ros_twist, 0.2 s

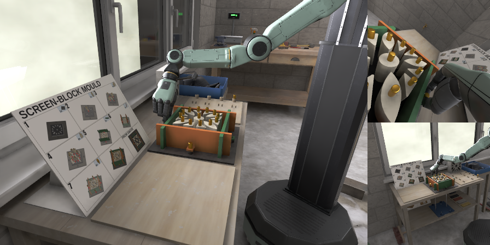R 666 -359 68, 5 -4 -100, 83 56 2, 3, tips 20 40 149, 22 69 151, 8 54 76, -13 52 68. Base. Camera 1216 416 466, -59 -71 -40, -77 63 2

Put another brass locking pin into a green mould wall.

twist: {linear: {x: 0.000, y: -0.001, z: -0.020}, angular: {x: 0.00, y: 0.00, z: 0.00}}
gripper: {position: 0.000}
thumb: {thumb_x: 0.000, thumb_y: 0.000, thumb_z: 0.000}
index: {index_x: 0.000, index_y: 0.000, index_z: 0.000}
middle: {middle_x: 0.000, middle_y: 0.000, middle_z: 0.000}
ring: {ring_x: 0.000, ring_y: 0.000, ring_z: 0.000}
cmd_vel: {linear: {x: 0.000, y: 0.000}, angular: {z: 0.00}}
